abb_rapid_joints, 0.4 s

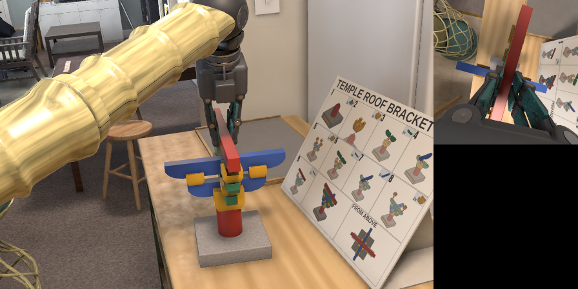R joints 103 75 92 115 111 87 -38, 624 -360 250, 5 31 -95, 99 -17 0, 19. Torso joints 642. Camera 401 -1163 560, 23 90 -38, 96 -28 -7
MoveAbsJ [102.7,74.9,92.2,115.3,110.8,87.3,-38.1], vmax, fine, tool0;
g_MoveTo 19.4;
Set_torso [642.1];

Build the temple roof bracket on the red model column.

MoveAbsJ [102.7,74.7,92.2,115.2,110.8,87.3,-38.0], vmax, fine, tool0;
g_MoveTo 11.6;
